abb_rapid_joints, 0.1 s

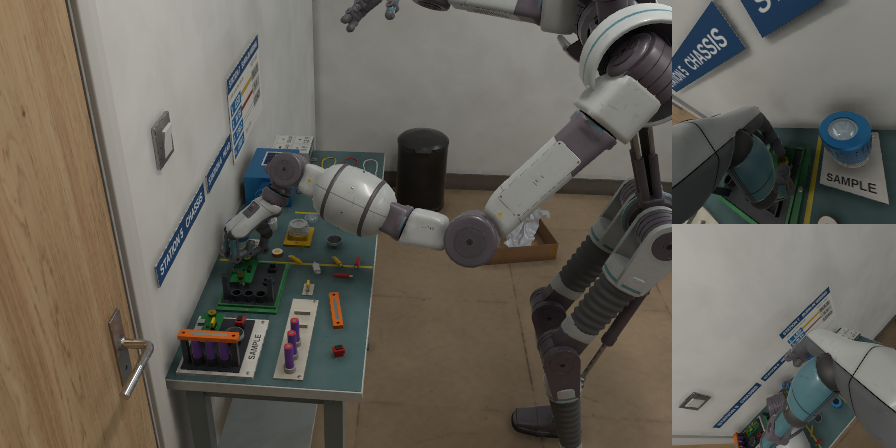R joints 105 36 -60 133 -126 100 -25, 603 24 1373, 46 73 -51, 70 -65 -30, 119, tips 21 -14 152, 30 130 154, 6 130 155. L joints 55 12 -23 74 -7 -84 56, 876 229 835, 1 -1 -100, -77 -63 0, 4, tips 24 -40 133, 26 -75 136, 9 -54 93. Torso joints 517. Base. Camera 504 1614 1807, 10 -85 -52, -99 -11 -1
T_ROB_R: MoveAbsJ [104.9,36.1,-59.5,133.1,-125.8,100.5,-24.9], vmax, fine, tool0;
T_ROB_R: g_MoveTo 119.0;
T_ROB_R: Set_thumb [21.3,-13.6,151.9];
T_ROB_R: Set_index [29.9,129.6,153.6];
T_ROB_R: Set_middle [5.7,130.2,154.5];
T_ROB_L: MoveAbsJ [54.9,12.2,-22.8,73.9,-6.5,-83.7,55.6], vmax, fine, tool0;
T_ROB_L: g_MoveTo 4.0;
T_ROB_L: Set_thumb [24.1,-39.9,133.5];
T_ROB_L: Set_index [26.5,-74.7,136.0];
T_ROB_L: Set_middle [8.8,-53.9,92.7];
Set_torso [517.3];
Set_base [0.0,0.0,0.0];

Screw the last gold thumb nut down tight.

T_ROB_R: MoveAbsJ [104.8,36.1,-59.6,133.1,-125.8,100.5,-24.8], vmax, fine, tool0;
T_ROB_L: MoveAbsJ [56.2,12.2,-25.2,72.4,-8.2,-86.7,61.7], vmax, fine, tool0;
T_ROB_L: g_MoveTo 2.4;
T_ROB_L: Set_thumb [24.1,-42.9,133.5];
T_ROB_L: Set_index [26.5,-75.7,134.6];
T_ROB_L: Set_middle [8.8,-54.0,92.9];
Set_base [0.0,0.1,0.0];
